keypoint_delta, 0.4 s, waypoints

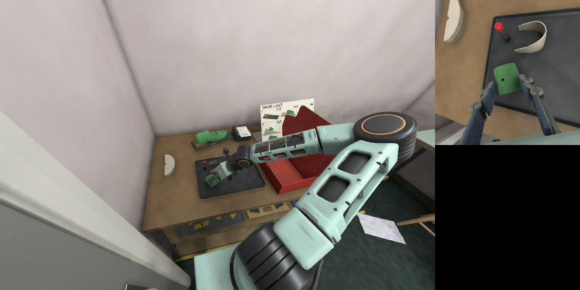R -10 652 439, -41 88 24, 80 22 56, 51. Base. Head -13 43. Camera 1525, 0 68 73, 100 0 0

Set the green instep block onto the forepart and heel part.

R511438557531511530531506482
